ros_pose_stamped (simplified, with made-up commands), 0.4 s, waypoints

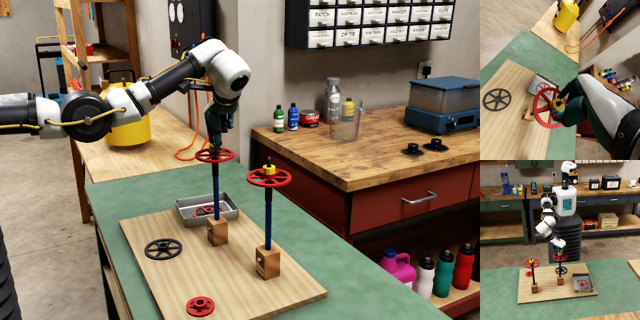R 656 -240 301, -1 0 -100, 31 95 0, 14, tips 15 26 124, 15 67 126, 6 43 74, -10 40 66, -21 39 59. Base. Camera 129 -1136 650, 52 78 -35, 83 -56 -1
pose: {position: {x: 0.6560, y: -0.2400, z: 0.3006}, orientation: {x: -0.155, y: -0.988, z: 0.000, w: 0.005}}
gripper: {position: 0.0144}
thumb: {thumb_x: 0.0146, thumb_y: 0.0256, thumb_z: 0.1241}
index: {index_x: 0.0149, index_y: 0.0670, index_z: 0.1258}
middle: {middle_x: 0.0061, middle_y: 0.0431, middle_z: 0.0739}
ring: {ring_x: -0.0096, ring_y: 0.0402, ring_z: 0.0663}
little: {little_x: -0.0209, little_y: 0.0392, little_z: 0.0591}
base: {forward: 0.0000, left: 0.0000, turn_left: 0.000}

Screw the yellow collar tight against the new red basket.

pose: {position: {x: 0.6561, y: -0.2403, z: 0.3006}, orientation: {x: -0.188, y: -0.982, z: 0.002, w: 0.002}}
gripper: {position: 0.0000}
thumb: {thumb_x: 0.0151, thumb_y: 0.0320, thumb_z: 0.1232}
index: {index_x: 0.0163, index_y: 0.0578, index_z: 0.1238}
middle: {middle_x: 0.0059, middle_y: 0.0436, middle_z: 0.0739}
ring: {ring_x: -0.0097, ring_y: 0.0404, ring_z: 0.0657}
little: {little_x: -0.0207, little_y: 0.0393, little_z: 0.0592}
base: {forward: 0.0000, left: -0.0002, turn_left: 0.000}
